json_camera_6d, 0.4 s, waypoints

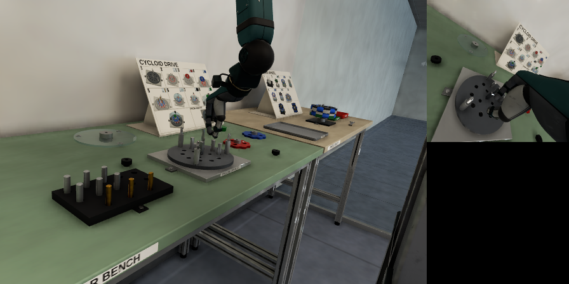R -2 -30 794, -17 94 30, -43 -34 83, 9, tips 15 29 124, 15 65 126, 7 42 71. Base. Camera 297, 12 -95 -27
{"arm": {"position": [-0.002, -0.030, 0.794], "rotation": [-0.885, -0.010, -0.465, -0.434, -0.341, 0.834], "gripper": 0.009, "thumb": [0.015, 0.029, 0.124], "index": [0.015, 0.065, 0.126], "middle": [0.007, 0.042, 0.071]}, "base": [0.000, 0.000, 0.000]}

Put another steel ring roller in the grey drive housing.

{"arm": {"position": [-0.080, -0.013, 0.686], "rotation": [-0.589, 0.215, -0.779, -0.799, -0.301, 0.521], "gripper": 0.009, "thumb": [0.015, 0.029, 0.124], "index": [0.015, 0.065, 0.126], "middle": [0.007, 0.043, 0.073]}, "base": [0.000, 0.000, 0.000]}
